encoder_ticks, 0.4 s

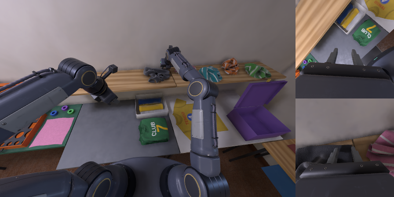R joints -8 58 11 33 -38 56 15, 790 -147 411, 63 1 -78, 2 -100 0, 42. L joints -20 -10 6 109 -23 66 -18, 376 168 488, 41 -10 -91, -68 -70 -22, 45. Torso joints 595. Base. Head 0 48. Camera 52 1 847, 67 0 -74, 0 -100 0
1954,2713,2170,2426,1612,2681,2223,42,1820,1935,2118,3288,1787,2794,1844,45,595,0,0,2048,2049,2594

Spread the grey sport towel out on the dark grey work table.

1957,2710,2167,2443,1610,2669,2230,42,1820,1935,2118,3288,1787,2794,1844,45,595,0,0,2048,2051,2593
